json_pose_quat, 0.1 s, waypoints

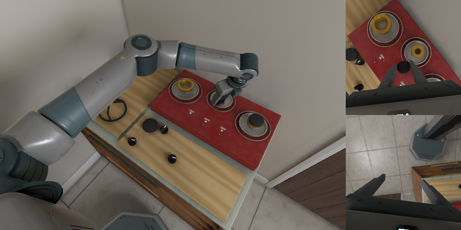R 360 -357 296, -1 0 -100, 0 100 0, 128. L 758 213 158, 6 25 -97, 97 -24 -1, 47. Base. Camera 256 -64 827, 36 43 -83, 77 -64 0
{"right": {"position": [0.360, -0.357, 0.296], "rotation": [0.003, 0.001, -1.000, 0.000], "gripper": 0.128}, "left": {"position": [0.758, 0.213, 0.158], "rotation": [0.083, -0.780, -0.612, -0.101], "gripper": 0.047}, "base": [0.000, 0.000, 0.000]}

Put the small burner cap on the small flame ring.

{"right": {"position": [0.360, -0.356, 0.296], "rotation": [0.001, 0.000, -1.000, 0.001]}, "left": {"position": [0.796, 0.228, 0.161], "rotation": [0.162, -0.792, -0.537, -0.243], "gripper": 0.034}}
